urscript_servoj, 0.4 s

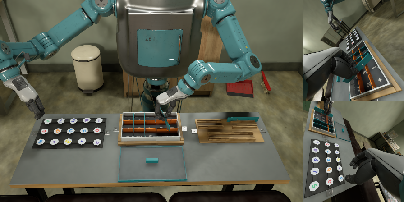R joints 45 53 -1 81 78 -93 -44, 520 -452 138, 0 0 -100, 71 71 0, 33, tips 15 23 125, 24 70 125, 7 70 125. L joints 59 25 -55 103 66 -70 -19, 475 6 68, 6 -6 -100, -19 98 -7, 0, tips 16 -43 123, 20 -55 124, 4 -54 127. Torso joints 255. Base. Camera 1209 -75 784, -75 3 -66, 3 100 1
servoj([0.7828, 0.9336, -0.0249, 1.4146, 1.3621, -1.6251, -0.7693]) # right
rq_move(169) # right
set_thumb([0.015, 0.023, 0.125]) # right
set_index([0.024, 0.070, 0.125]) # right
set_middle([0.007, 0.070, 0.125]) # right
servoj([1.0367, 0.4310, -0.9673, 1.8014, 1.1526, -1.2212, -0.3284]) # left
rq_move(255) # left
set_thumb([0.016, -0.043, 0.123]) # left
set_index([0.020, -0.055, 0.124]) # left
set_middle([0.004, -0.054, 0.127]) # left
set_torso([0.255])
set_base([0.000, 0.000, 0.0000])

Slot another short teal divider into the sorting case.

set_thumb([0.015, 0.023, 0.124]) # right
servoj([1.0920, 0.3203, -1.0048, 1.6256, 1.2723, -1.2311, -0.5981]) # left
set_thumb([0.020, -0.058, 0.115]) # left
set_index([0.021, -0.045, 0.120]) # left
set_middle([0.004, -0.049, 0.125]) # left
set_base([0.000, 0.000, 0.0002])
